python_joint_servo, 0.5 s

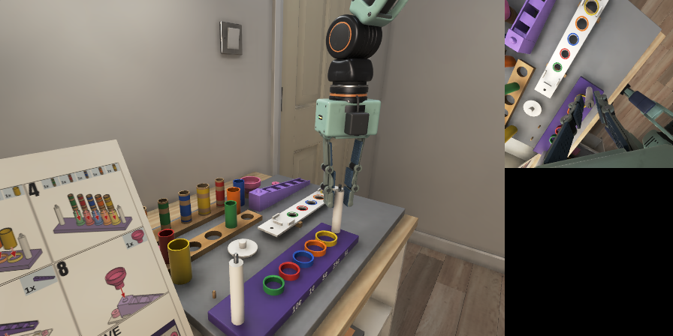R joints 6 18 -6 124 4 39 -154, 409 -76 118, 0 1 -100, -65 -76 0, 26. Torso joints 341. Base. Camera 193 414 345, 64 -70 -32, -74 -67 -1
arm.servo_j([0.103, 0.307, -0.111, 2.156, 0.061, 0.685, -2.690])
arm.gripper.move(0.026)
torso.move(0.341)
base.move(0.000, 0.000, 0.000)

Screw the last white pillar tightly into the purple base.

arm.servo_j([0.131, 0.308, -0.076, 2.155, 0.041, 0.686, -2.834])
arm.gripper.move(0.013)
